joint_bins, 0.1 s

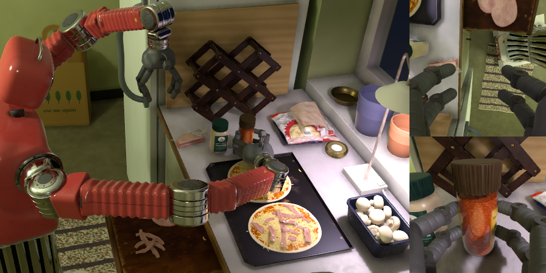R joints 113 48 -122 64 19 58 166, 720 -232 957, 33 93 -14, 94 -34 -1, 41, tips 18 -28 146, 18 29 145, -18 28 145, -18 -27 146. L joints 135 -3 -80 61 -59 107 -121, 468 -107 1134, -2 -10 -99, -97 25 0, 57, tips 18 37 146, 18 -36 147, -18 -36 147, -18 36 146. Torso joints 269. Camera -216 -1250 1966, 48 64 -59, 82 -57 5

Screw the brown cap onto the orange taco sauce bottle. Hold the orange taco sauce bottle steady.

127 128 128 128 128 127 127 53 128 128 128 128 128 128 128 128 128 128 128 128 128 128 128 128 128 128 128 114 128 128 128 128 128 128 128 128 128 128 128 128 128
